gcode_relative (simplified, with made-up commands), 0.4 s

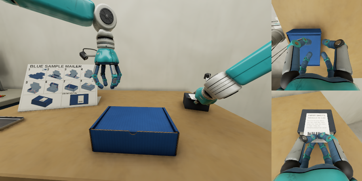R 632 -344 78, 80 -31 -51, -59 -53 -61, 6, tips 0 -9 124, 12 0 124, 0 10 124, -10 0 124. L 519 106 180, 1 1 -100, 75 66 1, 43, tips 0 28 123, 28 0 123, 0 -28 123, -28 0 123. Base. Head 0 14. Camera 170 0 245, 97 0 -25, 0 -100 0

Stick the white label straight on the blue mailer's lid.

T1 G91 G1 X0.4 Y0.1 Z0.2 A0.0 B0.0 C-0.5 S0.0
T1 M100 (thumb) 0.0 25.0 -22.9
T1 M100 (index) -40.3 0.0 -36.2
T1 M100 (middle) 0.0 -34.6 -37.2
T1 M100 (ring) 34.6 0.0 -36.5
T2 G91 G1 X0.0 Y0.0 Z0.0 A0.0 B0.0 C0.0 S43.0
